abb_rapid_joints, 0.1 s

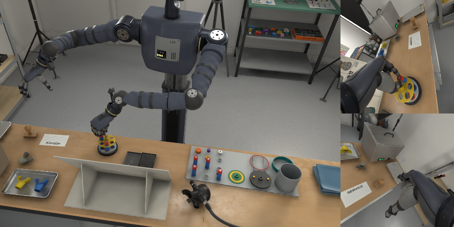R joints -7 70 21 114 43 -93 60, 440 -541 234, 0 0 -100, 65 -76 0, 96, tips 15 -12 123, 21 106 124, 4 106 125, -13 107 122, -28 104 102. L joints 70 -3 -92 79 46 -55 42, 488 -214 95, 1 -2 -100, -64 77 -2, 5, tips 16 -33 124, 16 -60 125, 7 -45 62, -10 -43 56, -22 -42 51. Torso joints 830. Base. Camera 1375 335 1112, -73 -18 -66, -26 96 3
T_ROB_R: MoveAbsJ [-6.7,70.4,21.3,114.5,43.3,-93.4,59.8], vmax, fine, tool0;
T_ROB_R: g_MoveTo 96.0;
T_ROB_R: Set_thumb [14.9,-12.0,123.1];
T_ROB_R: Set_index [21.1,105.7,124.2];
T_ROB_R: Set_middle [4.0,106.2,125.3];
T_ROB_R: Set_ring [-12.5,106.7,121.6];
T_ROB_R: Set_little [-28.1,104.4,102.2];
T_ROB_L: MoveAbsJ [69.8,-3.4,-91.6,79.1,46.1,-54.7,41.9], vmax, fine, tool0;
T_ROB_L: g_MoveTo 4.9;
T_ROB_L: Set_thumb [15.8,-32.8,123.8];
T_ROB_L: Set_index [16.0,-60.3,125.2];
T_ROB_L: Set_middle [6.7,-45.2,62.3];
T_ROB_L: Set_ring [-10.1,-43.3,55.5];
T_ROB_L: Set_little [-22.0,-42.1,50.9];
Set_torso [829.9];
Set_base [0.0,0.0,0.0];

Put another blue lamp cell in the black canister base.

T_ROB_R: Set_thumb [14.9,-11.9,123.1];
T_ROB_L: MoveAbsJ [69.3,-3.5,-91.9,78.7,45.5,-54.3,41.9], vmax, fine, tool0;
T_ROB_L: g_MoveTo 0.0;
T_ROB_L: Set_thumb [18.1,-48.9,117.9];
T_ROB_L: Set_index [18.4,-45.0,120.1];
T_ROB_L: Set_middle [6.7,-45.2,62.2];
T_ROB_L: Set_ring [-10.2,-43.6,55.3];
T_ROB_L: Set_little [-21.6,-42.0,50.9];
